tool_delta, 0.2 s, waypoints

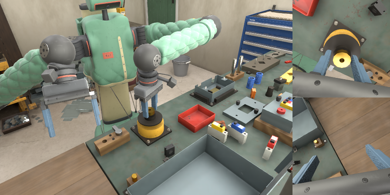R -212 340 402, 17 83 -52, -95 0 -32, 110. L -12 438 592, 0 100 0, -58 0 -81, 47. Base. Camera 539, -3 54 84, 100 6 0

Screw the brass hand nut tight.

R500500500500500500501 L499500499500501446500 B500500500
